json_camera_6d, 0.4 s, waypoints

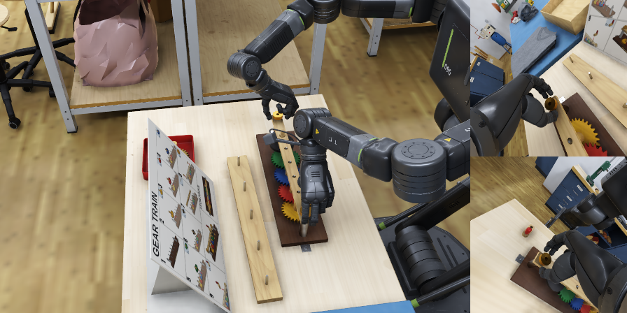R 126 -123 1519, 2 72 69, 97 -17 15, 36, tips 15 21 125, 24 72 125, 6 72 126, -10 40 66, -22 39 59. L 173 134 1258, 1 71 70, -5 -70 71, 36, tips 15 -21 124, 24 -72 125, 6 -73 125, -10 -40 66, -22 -39 59. Base. Camera 1084, -2 -72 -70
{"right": {"position": [0.126, -0.123, 1.519], "rotation": [-0.227, -0.669, 0.708, 0.974, -0.171, 0.151], "gripper": 0.036, "thumb": [0.015, 0.021, 0.125], "index": [0.024, 0.072, 0.125], "middle": [0.006, 0.072, 0.126], "ring": [-0.010, 0.040, 0.066], "little": [-0.022, 0.039, 0.059]}, "left": {"position": [0.173, 0.134, 1.258], "rotation": [-0.998, 0.047, -0.028, -0.053, -0.702, 0.710], "gripper": 0.036, "thumb": [0.015, -0.021, 0.124], "index": [0.024, -0.072, 0.125], "middle": [0.006, -0.073, 0.125], "ring": [-0.010, -0.040, 0.066], "little": [-0.022, -0.039, 0.059]}, "base": [0.000, 0.000, 0.000]}

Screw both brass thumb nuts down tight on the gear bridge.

{"right": {"position": [0.125, -0.125, 1.520], "rotation": [-0.604, -0.551, 0.575, 0.797, -0.434, 0.421], "gripper": 0.036, "thumb": [0.015, 0.021, 0.125], "index": [0.023, 0.072, 0.125], "middle": [0.006, 0.072, 0.126], "ring": [-0.010, 0.040, 0.065], "little": [-0.022, 0.039, 0.059]}, "left": {"position": [0.172, 0.132, 1.257], "rotation": [-0.890, 0.327, -0.318, -0.456, -0.620, 0.639], "gripper": 0.035, "thumb": [0.014, -0.022, 0.124], "index": [0.024, -0.072, 0.125], "middle": [0.006, -0.073, 0.125], "ring": [-0.010, -0.041, 0.066], "little": [-0.021, -0.039, 0.059]}, "base": [0.000, 0.000, 0.000]}
